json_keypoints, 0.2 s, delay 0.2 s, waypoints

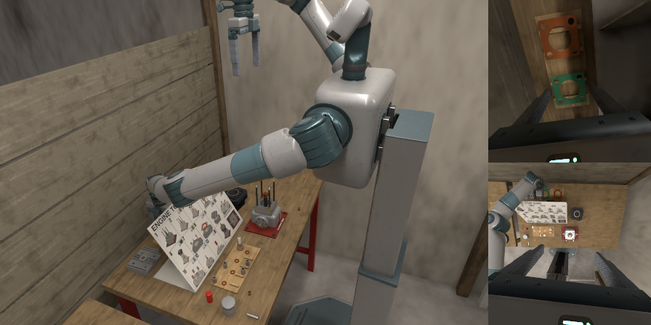R 439 -62 705, 0 0 -100, 0 -100 0, 128. L 725 215 31, 0 0 -100, -99 -12 0, 98. Base. Camera -155 906 977, 47 -72 -50, -85 -52 -6
{"right": {"points": [438.8, -61.7, 824.7, 438.6, 12.3, 704.7, 438.6, -135.7, 704.7]}, "left": {"points": [725.1, 214.1, 151.2, 666.8, 207.3, 31.0, 784.1, 221.7, 31.4]}, "base": [0.0, 0.0, 0.000]}

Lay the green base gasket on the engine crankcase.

{"right": {"points": [438.3, -61.0, 824.8, 438.2, 13.0, 704.9, 438.1, -135.0, 704.8]}, "left": {"points": [725.4, 214.2, 147.7, 667.3, 206.3, 27.4, 784.5, 221.8, 28.0]}}
